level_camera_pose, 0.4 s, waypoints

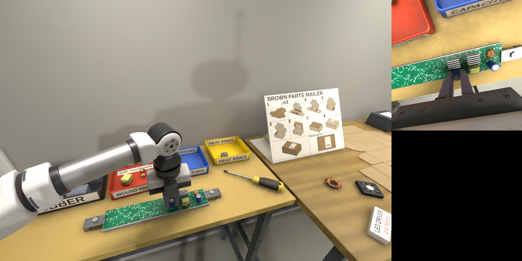R -71 444 332, 1 100 0, 96 -1 27, 17. Base. Camera 1337, 0 51 86, 100 0 0
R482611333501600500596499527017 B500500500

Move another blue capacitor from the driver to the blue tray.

R484599340501600500596499527000
